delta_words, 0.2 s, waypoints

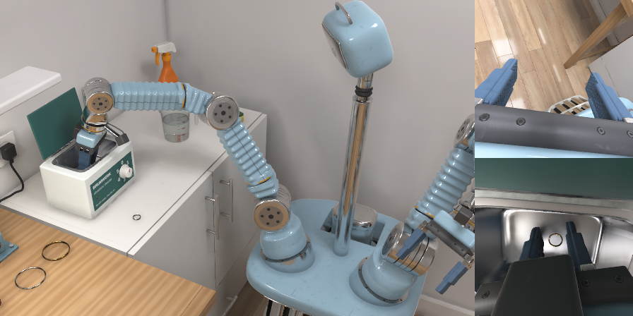R -409 830 1232, -29 96 5, 18 0 98, 33. L 383 807 807, -65 68 -35, -56 -11 82, 94. Camera 921, 0 55 84, 100 0 0

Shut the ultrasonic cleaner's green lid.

R up 1 L right 0 tipaway 0
